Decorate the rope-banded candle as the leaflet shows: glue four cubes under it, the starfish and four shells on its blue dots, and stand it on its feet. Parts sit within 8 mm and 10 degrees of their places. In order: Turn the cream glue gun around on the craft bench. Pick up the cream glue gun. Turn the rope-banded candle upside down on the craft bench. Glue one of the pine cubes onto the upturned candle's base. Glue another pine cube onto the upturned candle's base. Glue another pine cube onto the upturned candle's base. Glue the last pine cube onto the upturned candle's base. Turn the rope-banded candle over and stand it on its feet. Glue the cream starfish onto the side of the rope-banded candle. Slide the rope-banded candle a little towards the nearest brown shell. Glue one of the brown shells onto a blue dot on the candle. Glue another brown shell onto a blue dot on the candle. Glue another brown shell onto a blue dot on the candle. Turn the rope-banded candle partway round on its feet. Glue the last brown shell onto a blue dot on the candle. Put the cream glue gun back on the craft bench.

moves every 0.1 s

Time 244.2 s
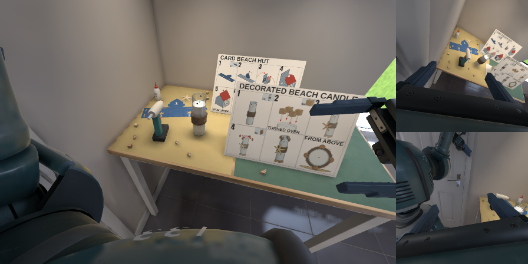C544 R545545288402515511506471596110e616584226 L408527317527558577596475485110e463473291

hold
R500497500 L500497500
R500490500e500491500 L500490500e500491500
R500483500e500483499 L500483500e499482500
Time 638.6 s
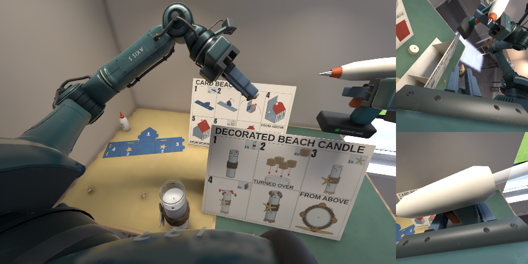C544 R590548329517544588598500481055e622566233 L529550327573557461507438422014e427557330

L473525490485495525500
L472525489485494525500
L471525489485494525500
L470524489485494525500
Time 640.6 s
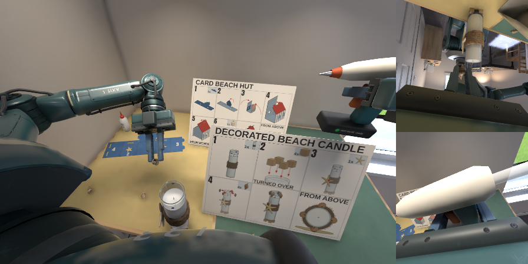C544 R590548329517544588598500481055e622566233 L472588311511553416599486504014e402556317

L512498497500497500500
L524496493500495500500
L526496489500496500500
L521497488500497499500
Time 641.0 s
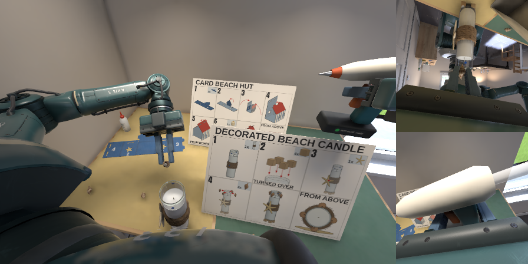C544 R590548329517544588598500481055e622566233 L480587307515553416599486509014e404557319

L511498492
R499499500
hold
hold
L502509498
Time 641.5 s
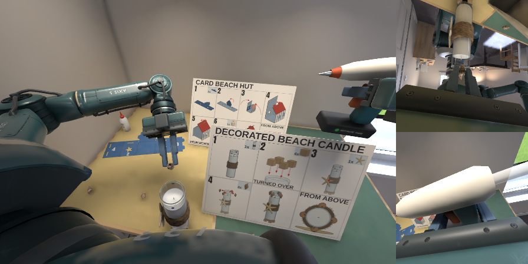C544 R590548329517544588598500481055e622566233 L482586306517553417598485510014e405557319

L503518495500500501500
L503519490
L503513488
L502507489
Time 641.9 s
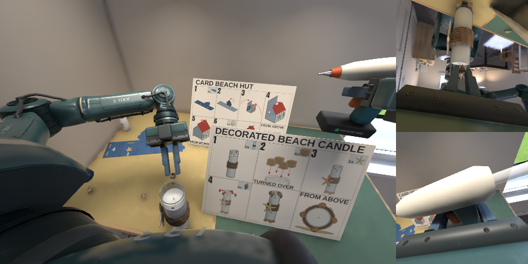C544 R590548329517544588598500481055e622566233 L483593302516553417598486510014e405559319

L501503492
L500500493
L500499494
L500500496
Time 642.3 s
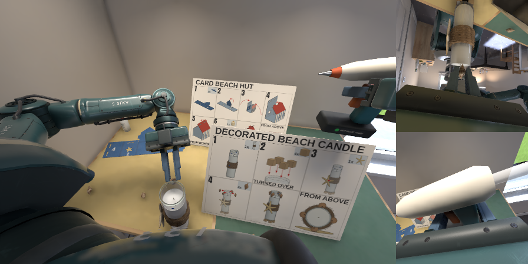C544 R590548329517544588598500481055e622566233 L484594299516553417598486510014e405560318

L500500498
hold
hold
hold
hold
L500500500
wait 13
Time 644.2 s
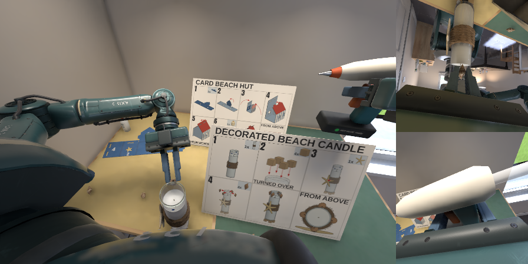C544 R590548329517544588598500481055e622566233 L484594299516553417598486510014e405560318

hold
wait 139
L500500501
L500500503
L499500504
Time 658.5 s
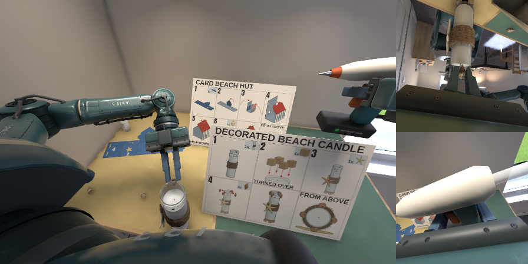C544 R590548329517544588598500481055e622566233 L484594300516553417598486510014e405560318

L499499504
L500499503
L500499503
hold
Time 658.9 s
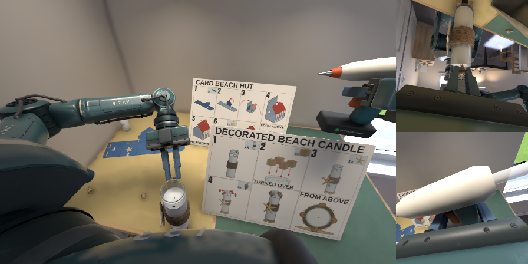C544 R590548329517544588598500481055e622566233 L484594301516553417598486510014e405560318

hold
hold
L500499499
L500499497
L500499496
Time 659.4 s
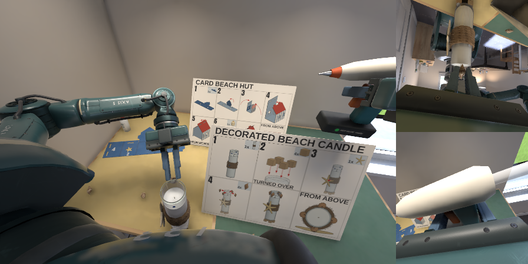C544 R590548329517544588598500481055e622566233 L484594300516553417598486510014e405560318

L500500496500500500518
hold
L500500499
hold
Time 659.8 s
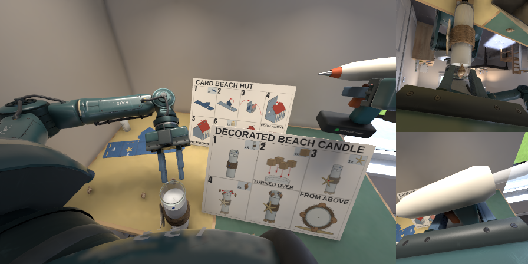C544 R590548329517544588598500481055e622566233 L484594299516553417598486510032e405560318

L500500501
L499500511
L498500521
L498500529503500499500e507496506
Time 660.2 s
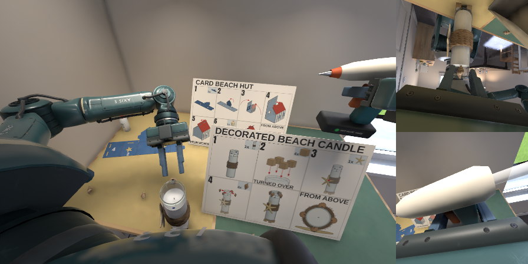C544 R590548329517544588598500481055e622566233 L483594305516553417598486510032e406560319

L500500534506500497500
L509497540513501495500
L518495545520502495505
L525492547526503497500
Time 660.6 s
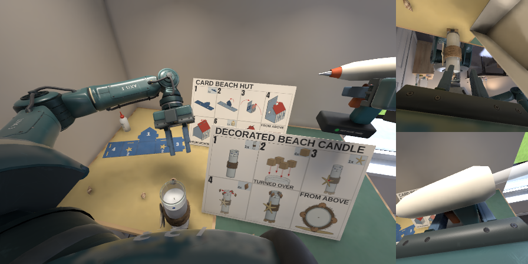C544 R590548329517544588598500481055e622566233 L488592323519569430597478505037e411558323

L528490546528504498506
L529489544529505500500
L528489544529505501505
L529489545529505502500
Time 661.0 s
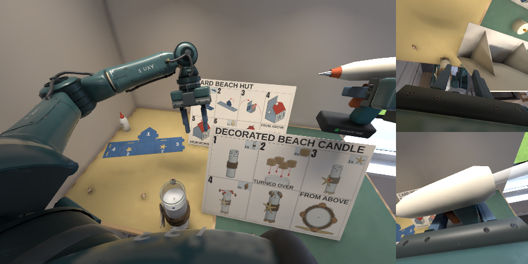C544 R590548329517544588598500481055e622566233 L500588342515591462597479488047e424552330

L529488546528505503503
L531487546527505503500
L532487546526505503500
L533488543523504504500
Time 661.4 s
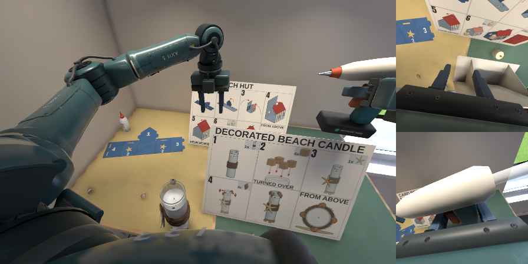C544 R590548329517544588598500481055e622566234 L513582361509600497597491476050e438545334

L533487540520503504500
L528489531515501503500
L520493522510500502500
L510496512506500501500
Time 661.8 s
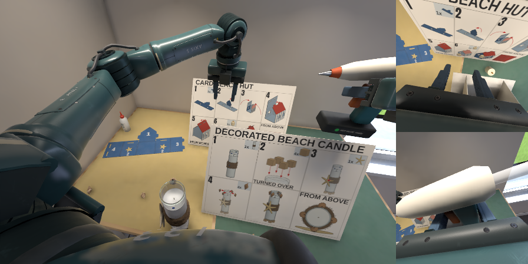C544 R590548329517544588598500481055e622566234 L523578373505599516596500473050e452540335

L503499504
hold
hold
hold
B498498506
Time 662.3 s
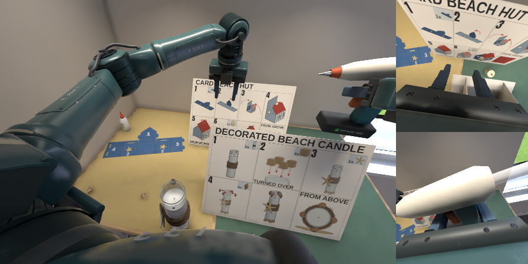C544 R590548329517544588598500481055e622566233 L524578373505598517596500473050e453540335

B495494516
B491489528
L500499499 B488484539
B486480550
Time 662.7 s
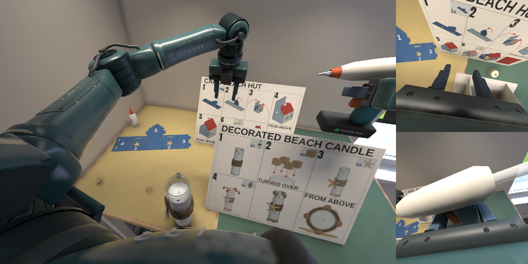C544 R590548329517544588598500481055e622566233 L524578373505598517596500473050e454540335

R500499499 B483476559
B481474567
B480471573
B479469577
